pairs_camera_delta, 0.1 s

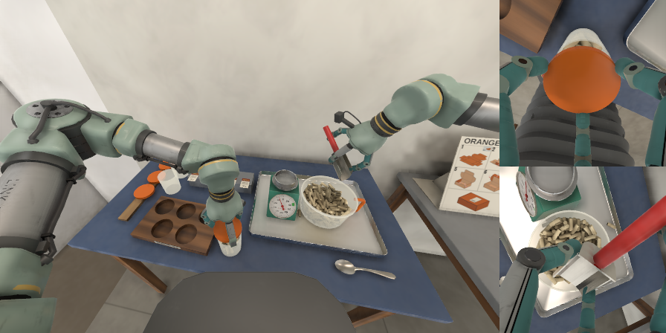R 272 -28 532, -30 44 84, 83 -31 46, 88, tips 0 -11 147, 67 41 145, -54 42 145. L -65 178 494, 0 76 65, 64 -50 58, 78, tips 0 45 146, 42 -24 146, -41 -24 146. Base. Head 0 40. Camera 1369, 0 -76 -65

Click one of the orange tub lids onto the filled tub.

R: position x=+0 y=+0 z=+0 rotation rx=+0.0 ry=+0.1 rz=-0.1 grip=-15 thumb thumb_x=+0 thumb_y=+22 thumb_z=-14 index index_x=-1 index_y=-10 index_z=+2 middle middle_x=+5 middle_y=-21 middle_z=+2 | L: position x=+0 y=+19 z=+18 grip=-14 thumb thumb_x=+0 thumb_y=-16 thumb_z=-3 index index_x=-23 index_y=+13 index_z=-6 middle middle_x=+23 middle_y=+13 middle_z=-6 | base forward=+0 left=+0 turn_left=+0.0 | head pan=+0.1 tilt=+0.0
